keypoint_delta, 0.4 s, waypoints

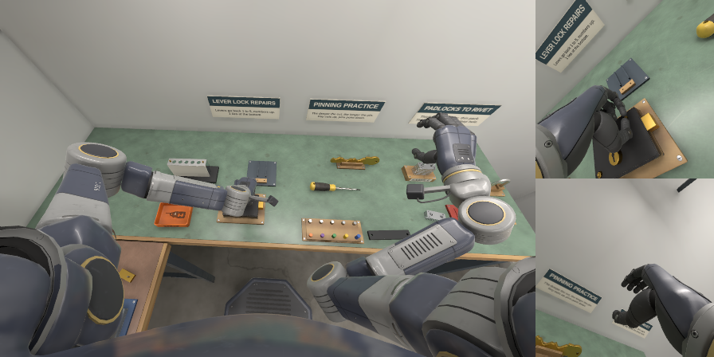R 382 384 357, 8 64 76, 7 -77 64, 50, tips 15 14 124, 21 79 126, 4 79 125, -12 80 122, -28 82 109. L -62 704 353, 0 100 1, -10 1 -99, 0, tips 18 -36 105, 20 -55 107, 7 -44 66, -10 -40 59, -21 -40 53. Base. Head 3 58. Camera 738, 0 85 53, 100 0 0

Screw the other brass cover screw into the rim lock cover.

R500500500t500500500i500500500m500500500r500500500l500500499 L502502501486499509516499490t501493497i501508496m500499497r500499498l500499499 B500500500
